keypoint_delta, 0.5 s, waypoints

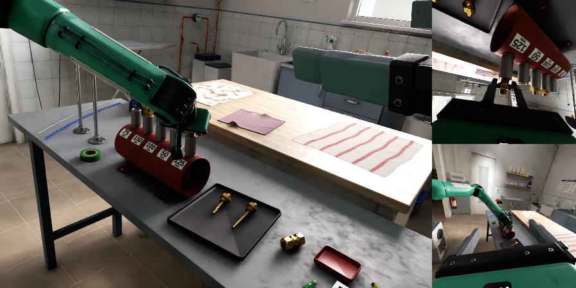R 114 9 236, -47 7 88, 82 -33 47, 110. L -31 299 766, 16 58 80, -98 -1 20, 30. Camera 1291, 4 40 92, 99 -11 0

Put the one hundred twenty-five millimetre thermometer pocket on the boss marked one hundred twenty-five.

R500500500500500500500500500 L468500515554501498567502451
